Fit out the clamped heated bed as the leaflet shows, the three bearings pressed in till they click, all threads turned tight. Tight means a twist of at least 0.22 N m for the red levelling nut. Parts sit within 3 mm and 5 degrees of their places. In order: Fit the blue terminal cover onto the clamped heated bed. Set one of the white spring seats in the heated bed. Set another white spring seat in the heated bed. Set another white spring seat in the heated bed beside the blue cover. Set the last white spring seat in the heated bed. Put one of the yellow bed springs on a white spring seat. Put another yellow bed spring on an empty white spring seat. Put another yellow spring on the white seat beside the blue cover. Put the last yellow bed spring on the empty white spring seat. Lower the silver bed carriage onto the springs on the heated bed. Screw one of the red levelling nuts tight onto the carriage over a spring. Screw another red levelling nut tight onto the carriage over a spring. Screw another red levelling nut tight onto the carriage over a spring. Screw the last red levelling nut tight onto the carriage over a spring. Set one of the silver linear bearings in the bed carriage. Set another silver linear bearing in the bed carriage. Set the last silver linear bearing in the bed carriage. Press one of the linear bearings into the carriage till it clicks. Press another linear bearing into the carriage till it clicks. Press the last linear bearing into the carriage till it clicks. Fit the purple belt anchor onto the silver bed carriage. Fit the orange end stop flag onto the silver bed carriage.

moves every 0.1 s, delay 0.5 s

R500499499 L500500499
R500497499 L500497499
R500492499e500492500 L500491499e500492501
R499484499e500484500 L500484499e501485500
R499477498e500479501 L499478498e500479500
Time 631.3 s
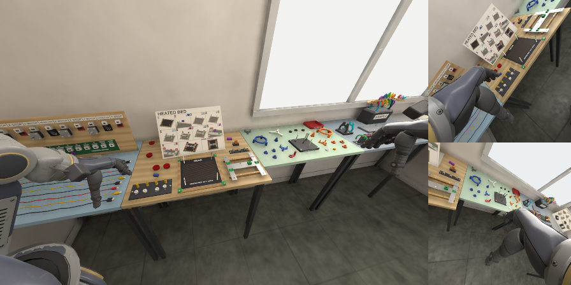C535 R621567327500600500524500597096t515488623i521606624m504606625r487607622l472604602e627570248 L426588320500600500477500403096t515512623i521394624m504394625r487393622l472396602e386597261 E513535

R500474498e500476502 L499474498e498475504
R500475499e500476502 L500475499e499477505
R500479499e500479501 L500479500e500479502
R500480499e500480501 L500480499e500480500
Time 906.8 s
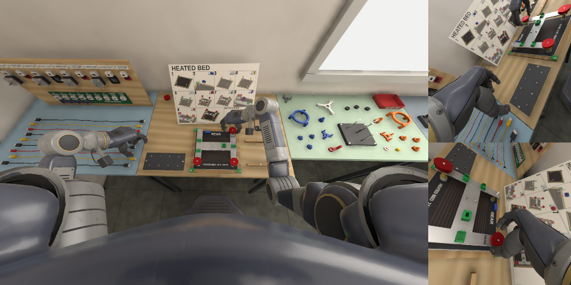C563 R522655346501600500408500538049t513512625i523576625m506576626r490540566l478539559e559627267 L423633314500600500441500419039t515491624i515417626m506456574r490460566l479461559e401607222 E500563

R522501511t492497500
R525501499t494492501
R521501488t496489501
R513501478t501487502
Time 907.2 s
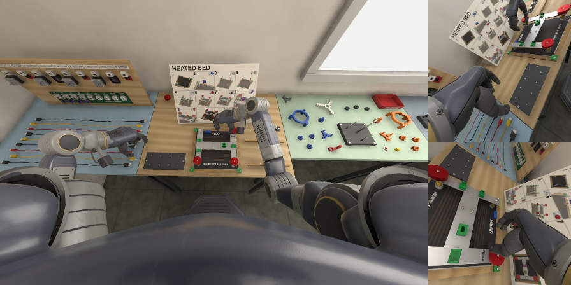C563 R515655350501600500408501538040t522521624i523576625m506576626r490540566l478539559e559625272 L424633314500600500441500419039t515491624i515417626m506456574r490460566l479461559e401607222 E500563

R505500479t505488502
R501500487t508493501
Rt508498501
Rt505501500
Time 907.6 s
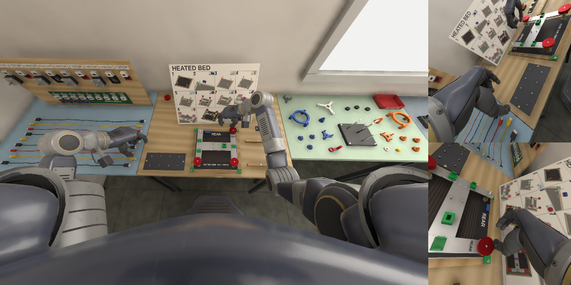C563 R521655355501600501408500538032t511529622i523576625m506576626r490540566l478539559e560624275 L424633314500600500441500419039t515491624i515417626m506456574r490460566l479461559e401607221 E500563

Rt502504500
Rt500504500
R500499498t499505500
R493499493
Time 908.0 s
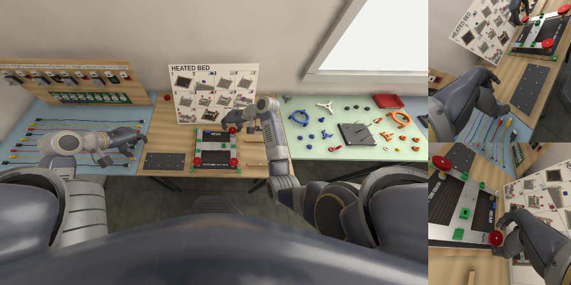C563 R524655348500600501408500538048t512513624i523576625m506576626r490540566l478539559e560626269 L423633314500600500441500419039t515491624i515417626m506456574r490460566l479461559e401607222 E500563

R484500489t499505500
R479500494t501507499
R478500504t501510499
R484499515t499511499
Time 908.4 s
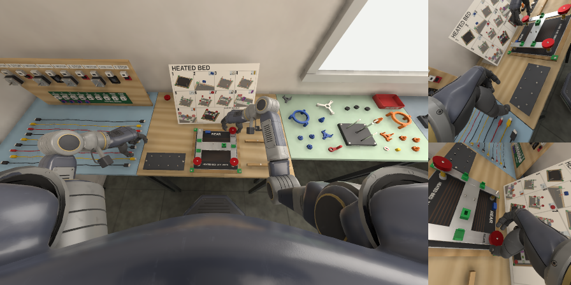C563 R524655348501600500408500538047t516514625i523576625m506576626r490540566l478539559e560626269 L424633314500600500441500419039t515491624i515417626m506456574r490460566l479461559e401607222 E500563

R494499523t496510499
R507500523t492506499
R518500516t492500500
R524500504t493495500
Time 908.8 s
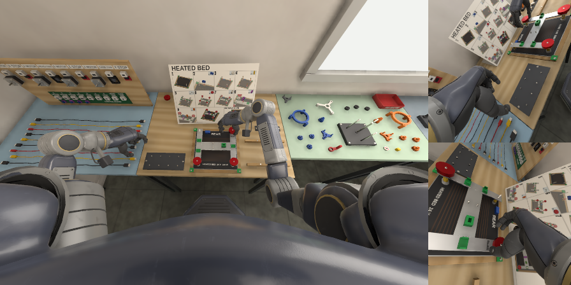C563 R519655346501600500408501539050t516511625i523576625m506576626r490540566l478539559e558627268 L423633314500600500441500419039t515491624i515417626m506456574r490460566l479461559e401607222 E500563

R524501493t496491501
R517501483t499488502
R509501477t503487502
R503501482t507490502
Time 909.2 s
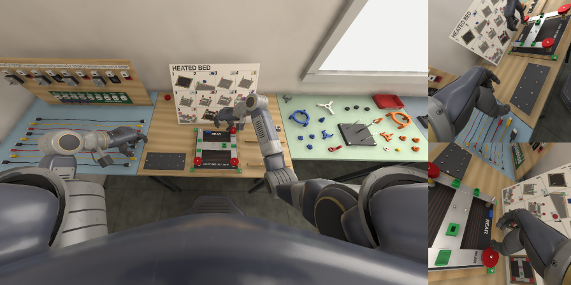C563 R516655353501600500408501538035t518527623i523576625m506576626r490540566l478539559e559624275 L424633314500600500441500419039t515491624i515417626m506456574r490460566l479461559e401607222 E500563

Rt509496501
Rt508500500
Rt503503500
Rt500504500
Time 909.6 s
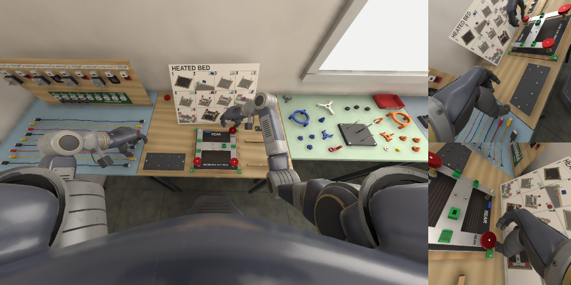C563 R524655352500600501408500538038t507523623i523576625m506576626r490540566l478539559e560625272 L424633313500600500441500419039t515491624i515417626m506456574r490460566l479461559e401607221 E500563

Rt499505500
R497499495
R489500489t499505500
R481500491
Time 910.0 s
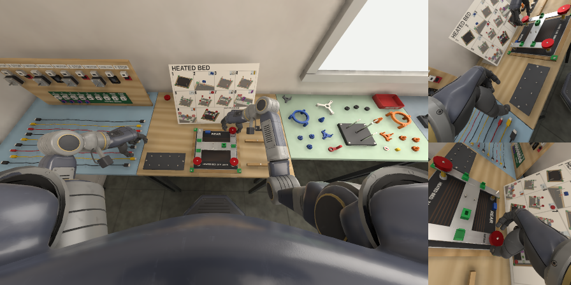C563 R524655348500600500408500538048t515513625i523576625m506576626r490540566l478539559e560626269 L424633314500600500441500419039t515491624i515417626m506456574r490460566l479461559e401607222 E500563

R477500499t501508499
R480499510t500510499
R488499520t497511499
R493499518t494510499
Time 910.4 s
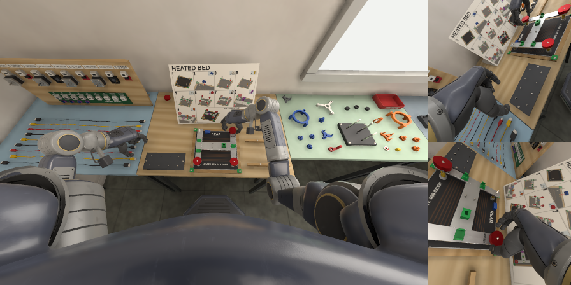C563 R524655348501600500408500539047t515514625i523576625m506576626r490540566l478539559e560626269 L423633314500600500441500419039t515491624i515417626m506456574r490460566l479461559e401607222 E500563

R493499508t490506499
R497499491t495500499
R507499476t500495500
R519499474t501494501
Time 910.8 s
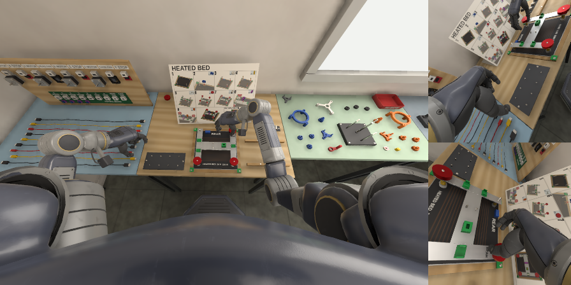C563 R516655347501600500408501538047t520514625i523576625m506576626r490540566l478539559e558626270 L424633314500600500441500419039t515491624i515417626m506456574r490460566l479461559e401607222 E500563

R529499485t502494501
R530499500
R523500512
R514500514499492500500
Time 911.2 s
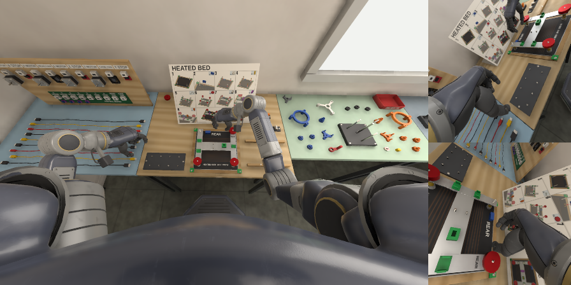C563 R513655350501600500408501538037t513524624i523576625m506576626r490540566l478539559e558625272 L424633314500600500441500419039t515491624i515417626m506456574r490460566l479461559e401607221 E500563

R506500506499477500500
R502499500500467500500
R500499499501464500500
R500499499500472500500t500509500i500491500m500491500e508486526
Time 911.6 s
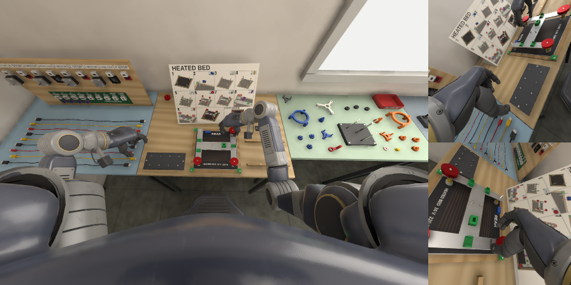C563 R523655344500600501408500538043t515518624i523576625m506576626r490540566l478539559e559627266 L424633314500600500441500419039t515491624i515417626m506456574r490460566l479461559e401607222 E500563

R499499499t500513500i500488500m500487500
Rt500509500i500492500m500491500
Rt501512497i499496498m500496497r500500499
R500500499500501500500t502530490i498488496m499489494r500500497l501501498
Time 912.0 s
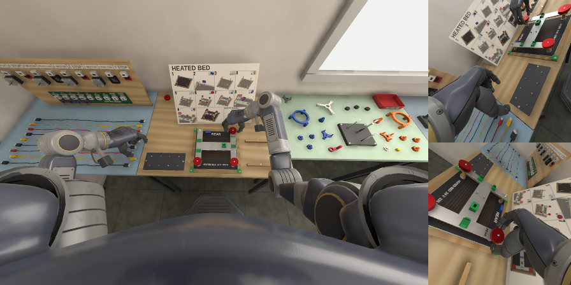C563 R526655347500600500400500509044t515517624i523576625m506576626r490540566l478539559e562623276 L424633314500600500441500419039t515491624i515417626m506456574r490460566l479461559e401607222 E500563

R500500499500502500500t505544480i498481493m499482491l501501497
Rt505544480i498480493m499481491r500500497
R499499499501502500500t505545479i497477492m500478490r500500497l501500498
R498499499501512500500t505544479r500500497l501500498
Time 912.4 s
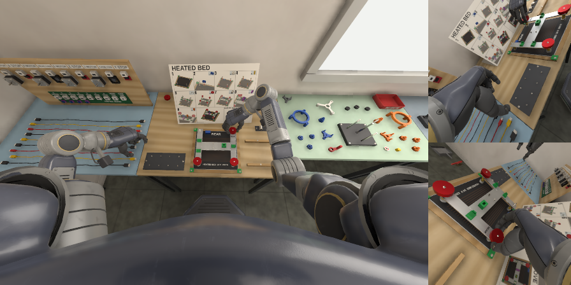C563 R526655347500600500401500485032t515521625i524569626m506569627r490540566l478539559e564620282 L424633314500600500441500419039t515491624i515417626m506456574r490460566l479461559e401607221 E500563

R498499500500530500500r500500497l500500498
R499499500500542501500i497479493m498478491r500500497l500500498
R500499501501546501500t508543480i497481493m497479491l500500498
R500499502501547500500t510542481i496482494r500501497l500501498
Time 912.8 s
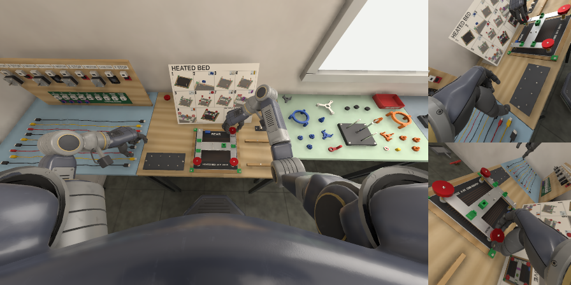C563 R526655347501600500401501486029t515525624i524568625m506569625r490540563l479540557e564620282 L423633314500600500441500419039t515491624i515417626m506456574r490460566l479461559e401607222 E500563

R500499502501548500500t511541482m498479491
R501499502501548500500t510540482i496483494l500501499
R502499502501547500500t510540483m500480492r499501499l500501499
R502499502502537500500t511540483
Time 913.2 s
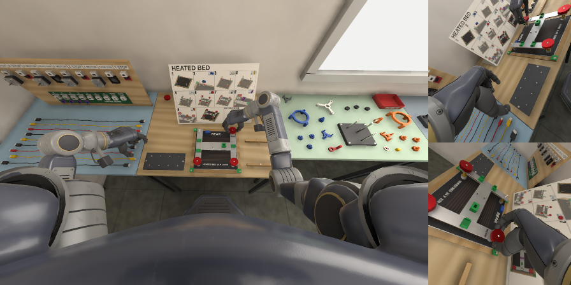C563 R526655347501600499403501524029t512524624i525567625m508569625r490540559l479540554e562625272 L423633314500600500441500419039t515491624i515417626m506456574r490460566l479461559e401607222 E500563

R503498502502519500500
Rt513540483r500502499
hold
hold
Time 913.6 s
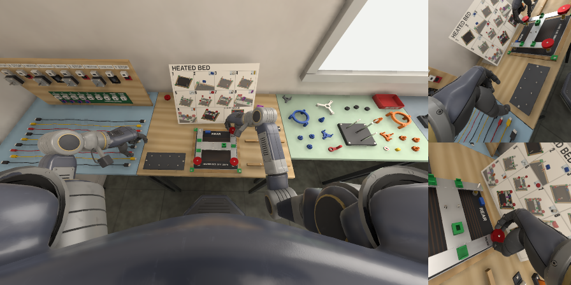C563 R526655348501600499441501581029t512524624i524567625m506570625r490541557l479541552e557629258 L424633314500600500441500419039t515491624i515417626m506456574r490460566l479461559e401607222 E500563

R503499501500518500500
R504499501500536500500t514540483
R504499501501542500500
R504499501501540500500
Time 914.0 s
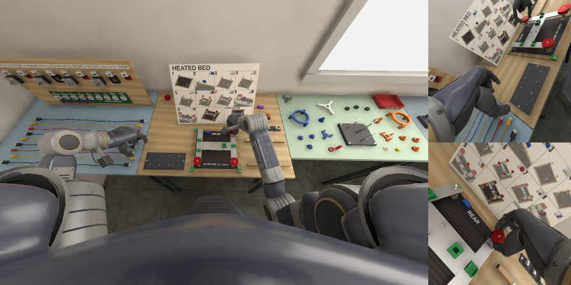C563 R526655348501600500470500595029t511524624i524567625m508570625r490542556l478541551e556630254 L424633314500600500441500419039t515491624i515417626m506456574r490460566l479461559e401607222 E500563

R505499500501526500500t515540483
R505499500501511500500
Rt517540483m497478491
hold
